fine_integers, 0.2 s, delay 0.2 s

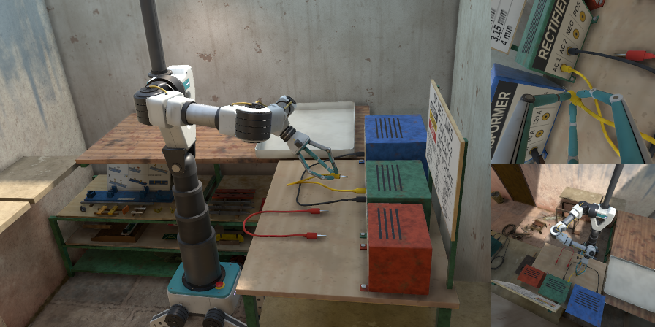R 592 -27 84, 74 -15 -66, -65 14 -75, 15, tips 0 -11 198, 14 7 198, -13 7 198. Base. Camera 723 -1508 867, -26 86 -43, 96 24 -11
59209,-2668,8421,-15569,19125,-8558,1492,0,-1144,19755,1381,666,19816,-1291,724,19824,0,0,0

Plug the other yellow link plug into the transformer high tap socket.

63026,2482,5961,-17197,16893,-7714,1966,0,677,19043,-2026,-638,18211,2020,-885,18213,-2,1,1
